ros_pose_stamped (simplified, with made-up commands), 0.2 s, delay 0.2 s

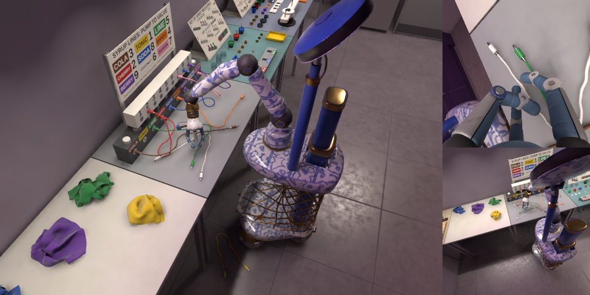R 427 239 937, -25 44 -86, 43 -75 -50, 26, tips 0 28 103, 15 9 147, -15 9 147. Base. Camera -143 1226 2169, 27 -62 -74, -92 -39 -1
pose: {position: {x: 0.4272, y: 0.2386, z: 0.9372}, orientation: {x: -0.933, y: -0.249, z: 0.069, w: 0.252}}
gripper: {position: 0.0261}
thumb: {thumb_x: 0.0000, thumb_y: 0.0284, thumb_z: 0.1027}
index: {index_x: 0.0149, index_y: 0.0086, index_z: 0.1465}
middle: {middle_x: -0.0151, middle_y: 0.0089, middle_z: 0.1467}
base: {forward: 0.0000, left: 0.0000, turn_left: 0.000}

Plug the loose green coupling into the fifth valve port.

pose: {position: {x: 0.4297, y: 0.2539, z: 0.9115}, orientation: {x: -0.955, y: -0.071, z: 0.021, w: 0.288}}
gripper: {position: 0.0258}
index: {index_x: 0.0148, index_y: 0.0090, index_z: 0.1467}
middle: {middle_x: -0.0150, middle_y: 0.0082, middle_z: 0.1468}
